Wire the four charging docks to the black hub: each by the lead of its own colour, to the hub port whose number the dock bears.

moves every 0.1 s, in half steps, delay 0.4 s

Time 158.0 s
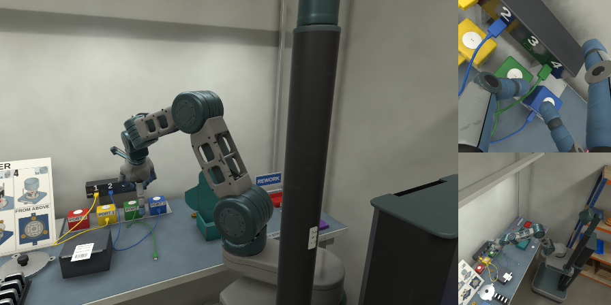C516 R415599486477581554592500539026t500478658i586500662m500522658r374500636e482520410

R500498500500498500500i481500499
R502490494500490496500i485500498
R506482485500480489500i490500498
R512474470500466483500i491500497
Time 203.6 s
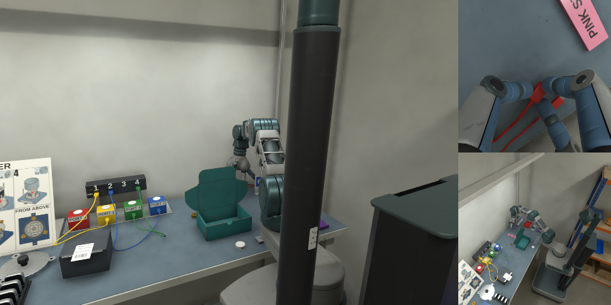C516 R509625539490599494447500585014t500484658i526500657m500516658r370500631e531546475

R501440498505500504500t500534473i549500487m500450452r506500506
R501430498509500505500i508500496r507500506
R503412499513500510500t500531476i495500503
R500394494519502512500i494500503r507500505
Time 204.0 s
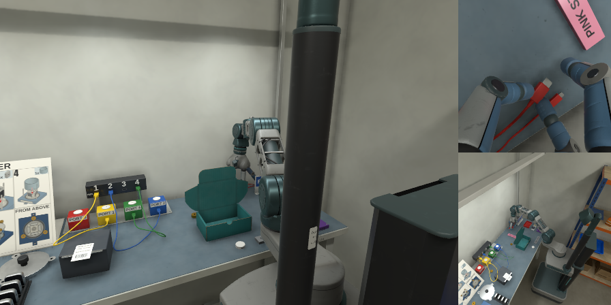C516 R509620539489599495447498585009t500487656i595500657m500515658r375500637e531544474

R503394493525518514500i494500503r507500505
R502400490529536513500r507500505e486418402
R501400487530546516500i496500502r507500505e481426390
R502396488533548519500t500531477r507500505
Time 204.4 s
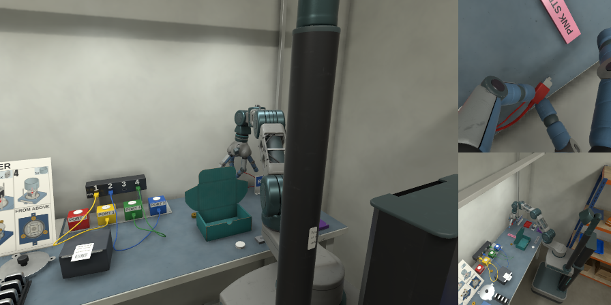C516 R509605540484599503448489584008t500488655i604500653m500515658r382500643e534538471

R506392490534548524500m500450451r507500505
R507388488531546525500r507500504
R507386488529540524500r507500504
R511384487525534523500
